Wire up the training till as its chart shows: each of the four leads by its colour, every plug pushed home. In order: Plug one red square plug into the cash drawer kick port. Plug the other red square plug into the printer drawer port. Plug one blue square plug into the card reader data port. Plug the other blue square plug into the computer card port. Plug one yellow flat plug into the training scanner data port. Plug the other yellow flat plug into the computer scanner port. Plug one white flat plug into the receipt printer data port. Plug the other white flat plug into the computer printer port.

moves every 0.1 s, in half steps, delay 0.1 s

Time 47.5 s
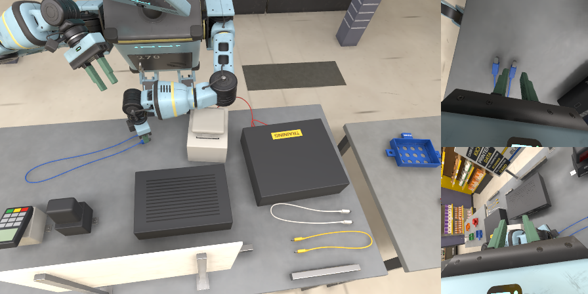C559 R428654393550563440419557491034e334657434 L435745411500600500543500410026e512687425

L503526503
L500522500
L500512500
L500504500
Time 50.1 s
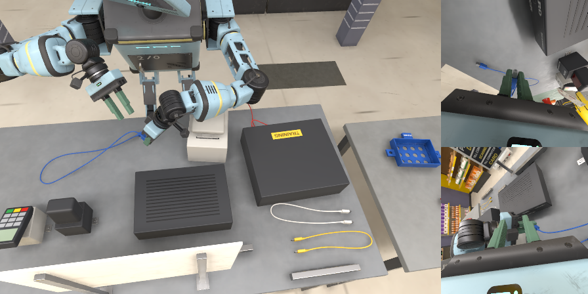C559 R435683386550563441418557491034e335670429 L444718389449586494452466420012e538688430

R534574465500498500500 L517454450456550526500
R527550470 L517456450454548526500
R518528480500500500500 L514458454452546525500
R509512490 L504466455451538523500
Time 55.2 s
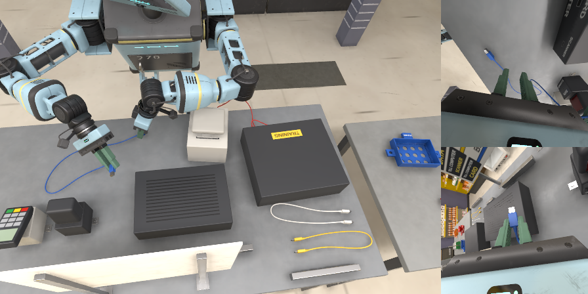C559 R424706354551563442418557489016e333683429 L436722402470595496486492401025e526680426

L466548556515434468500
L467554554510436470500
L477556539506452478500e440508500
L490548519502478489500e466510500
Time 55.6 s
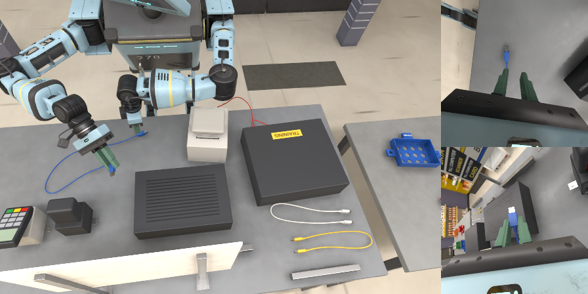C559 R424706354551563442418557489016e333683429 L428733414495600499534501406025e508679425

L500532504501494497500
hold
hold
hold
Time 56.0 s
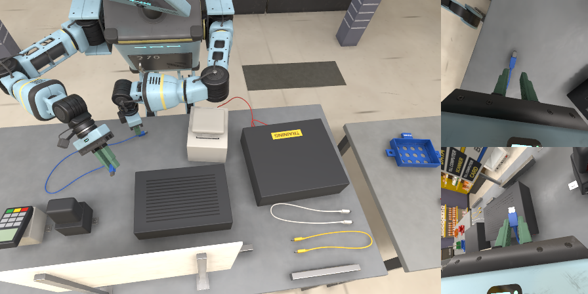C559 R424706354551563442418557489016e333683429 L427740417500600500544500410025e504681425

hold
L504508505
L511516511
L520528518
L523534521
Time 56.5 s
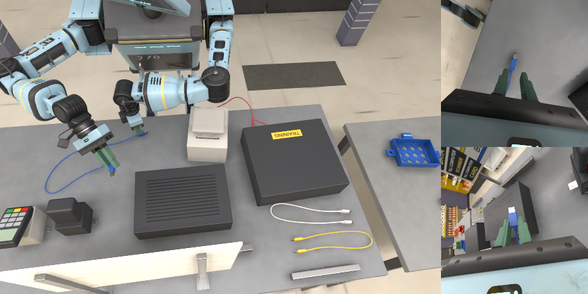C559 R424706354551563442418557489016e333683429 L428742418500600500544500410025e506682425

L517536517
L510532509
L503528503
L500520500
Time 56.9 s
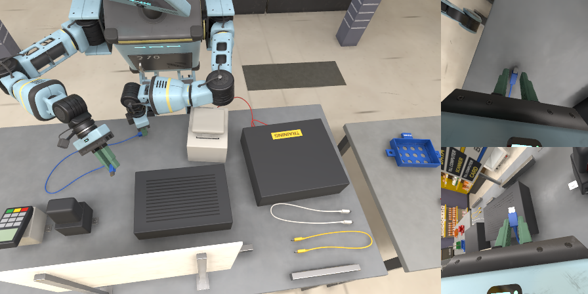C559 R424706354551563442418557489016e333683429 L432749421500600500543500410025e509686425

L500512500
hold
hold
L500500500500498500475
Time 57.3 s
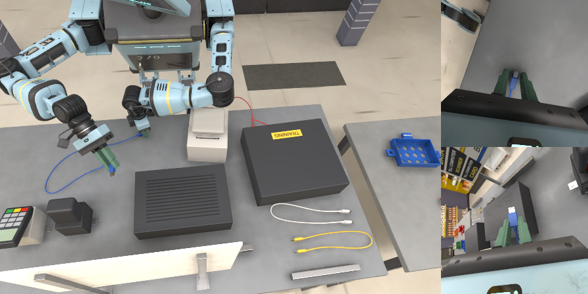C559 R424706354551563442418557489016e333683429 L432752421500600500544500410025e509688425

hold
L500500500500500500500
hold
hold
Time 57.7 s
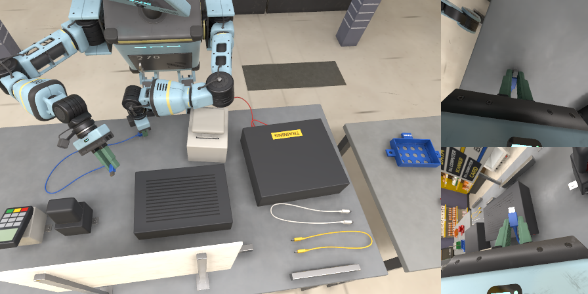C559 R424706354551563442418557489016e333683429 L432752421500600500544500410012e509688425

hold
R487504501499500503500 L500484500
R472510500498500505500 L500466500500502500500
R451518502497500510500 L504446494500510504500e513466499
R435526504499500513500 L513432489497520510500
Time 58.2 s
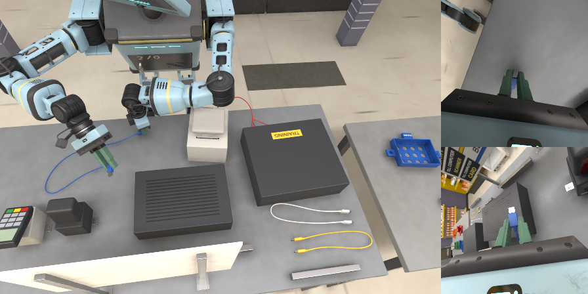C559 R421707354550563441417555489016e331683430 L432748421500600500544500410012e509686425

R420530505498502518500 L526428479495538519500
R412534505497502520500 L536434471491556527500
R405536505496500523500e459498544 L544442465488566530500
R403538506496500523500e462498545 L544448465485568532500
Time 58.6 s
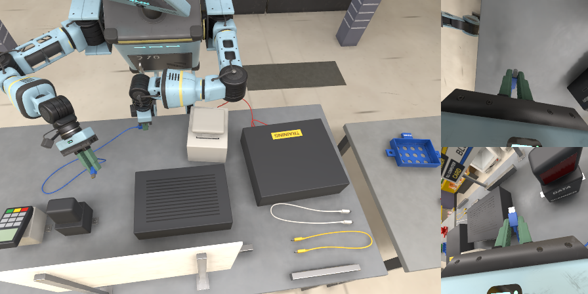C559 R404713355542568440411545489016e323684438 L437734417486599498517500402012e522680426

R401536504498502522500e463502547 L544448464478566532500
R399536505498502522500e466504545 L544448464474564532500
R399538505498500522500e470502544 L544450465469564529500
R401536504498500522500 L544450465464562529500
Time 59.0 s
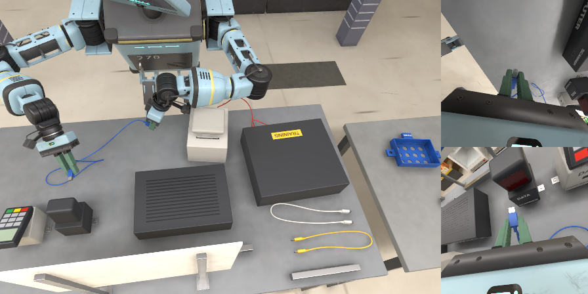C559 R383721357529573438405529489016e315684448 L447722409461592496470484406012e542683431

R403536504498502522500 L544446465460560531500
R405538503498502522500 L546448465458558529500
R410540501497500520500 L546448463453554529500
R418542500498500518500 L544448465451552528500
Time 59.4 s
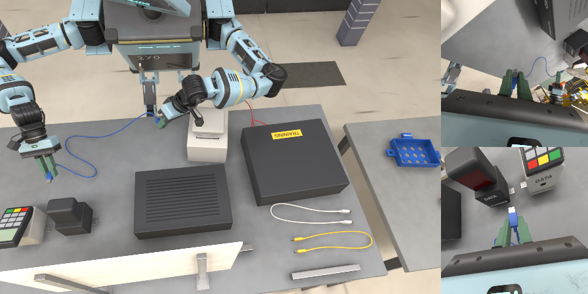C559 R362729358517576437401513489016e310685457 L456711402439579493442450436012e556689439

R432544497500500515500 L543450466452546525500e533524530
R450542494498500511500 L538454470454540525500e525520525
R471538492 L530466478464528518500
R492530490 L518480486477518511500
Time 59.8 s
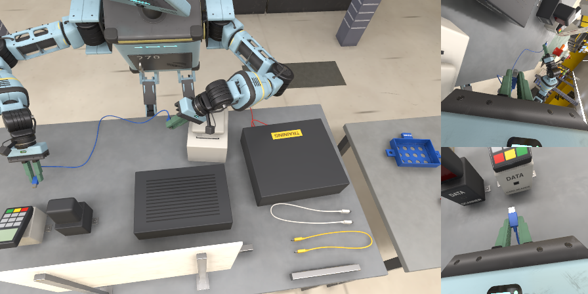C559 R347738358509577436401501488016e308687461 L466700394422563492440423480012e564694445

R502516493 L508490493487508505500
L503496497496502501500
R500500500501500502500
hold
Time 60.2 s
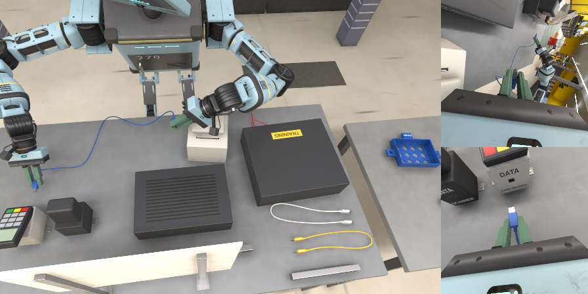C559 R346742356508576436401500488016e309688460 L468697392418557491443418494012e565696447

hold
hold
R499500486
R498502467
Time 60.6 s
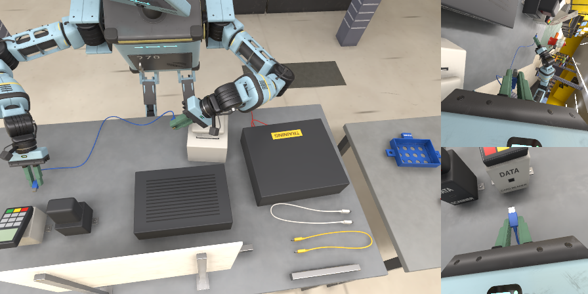C559 R346742356507577436401500488016e309688459 L468697393419557491443418494012e565696447

R499506449
R499508442
R497506448
R497502460e519500471
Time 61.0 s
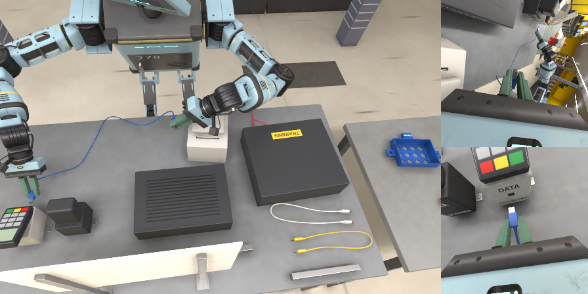C559 R345744345507577437401500488016e313689452 L468697392419557491443418494012e565696447

R498500479e511494483
hold
hold
R500500500
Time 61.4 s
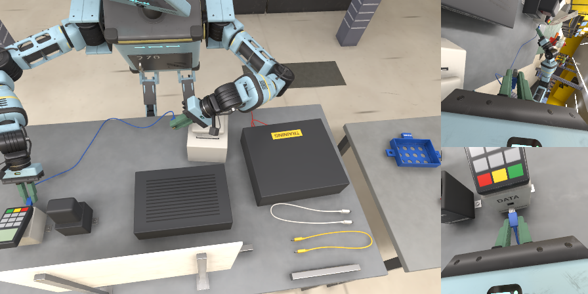C559 R345744341507577436401500488016e316689448 L468697393419557491443418494012e565696447

hold
hold
R502500495500498500500
R504502488
R502502484
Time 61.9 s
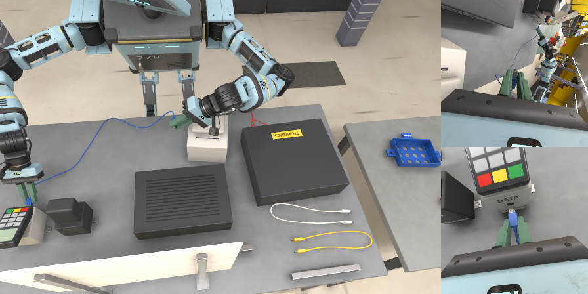C559 R345744341508577436401500488016e316689447 L468697393419557491443418494012e565696447

R502500482
R503498480
R503500475
R504502473
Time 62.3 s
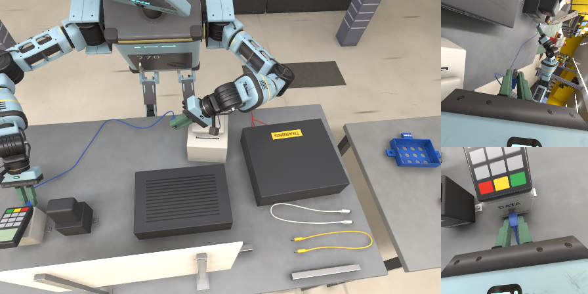C559 R345744338508577437401500487016e318690444 L468697393419557491443418494012e565696447

R503502469
R503502475
hold
hold
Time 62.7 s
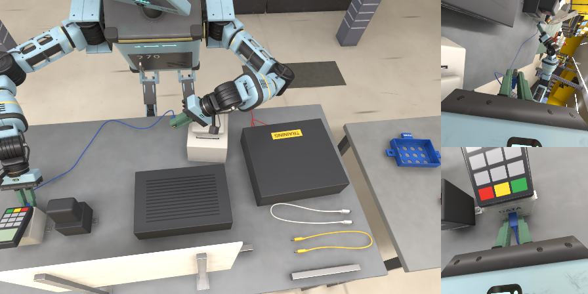C559 R346744336508578438401500488016e320690442 L468696393419557491443418494012e564696447

R501500491
R499498503
R500498504
hold
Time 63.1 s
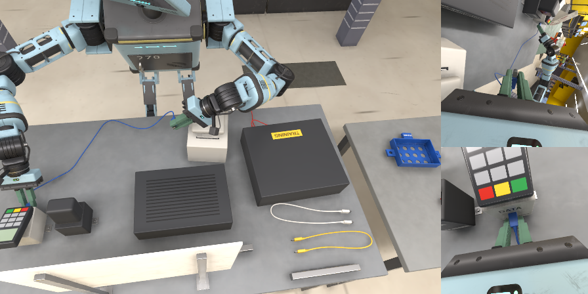C559 R346744336508577437401500488016e319690443 L468697392419557491443418494012e565696447

hold
hold
R501498502500500500518
R500498500
